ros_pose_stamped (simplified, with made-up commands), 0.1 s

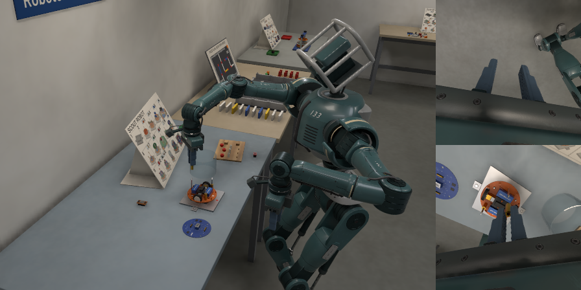R 565 -29 1017, -1 0 -100, 25 -97 0, 9. L 358 379 1022, -1 0 -100, -60 -80 1, 37. Base. Camera 744 1304 1819, -18 -86 -48, -98 19 4
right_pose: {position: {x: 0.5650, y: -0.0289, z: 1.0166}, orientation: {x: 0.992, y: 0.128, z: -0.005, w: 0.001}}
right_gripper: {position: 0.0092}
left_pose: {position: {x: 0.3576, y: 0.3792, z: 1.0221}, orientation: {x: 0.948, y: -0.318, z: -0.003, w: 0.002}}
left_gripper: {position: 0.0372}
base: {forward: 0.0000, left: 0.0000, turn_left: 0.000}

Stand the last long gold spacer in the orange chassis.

right_pose: {position: {x: 0.5657, y: -0.0294, z: 0.9903}, orientation: {x: 0.992, y: 0.127, z: -0.004, w: 0.002}}
right_gripper: {position: 0.0000}
left_pose: {position: {x: 0.3578, y: 0.3792, z: 1.0222}, orientation: {x: 0.948, y: -0.318, z: -0.003, w: 0.003}}
base: {forward: 0.0001, left: -0.0003, turn_left: 0.000}
